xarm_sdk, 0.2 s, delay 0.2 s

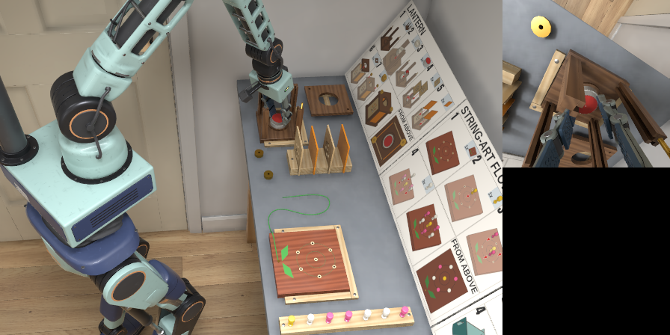R 545 -73 57, 31 3 -95, -9 100 0, 38. Base. Camera -308 -749 1061, 49 44 -75, 69 -72 3
arm.set_servo_cartesian([545.2, -72.7, 56.6, -179.9, 17.8, -175.0])
arm.set_gripper_position(237)
base.move(0.0, 0.0, 0.0)

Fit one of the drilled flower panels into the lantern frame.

arm.set_servo_cartesian([545.2, -72.7, 59.8, -179.9, 17.9, -175.0])
arm.set_gripper_position(291)
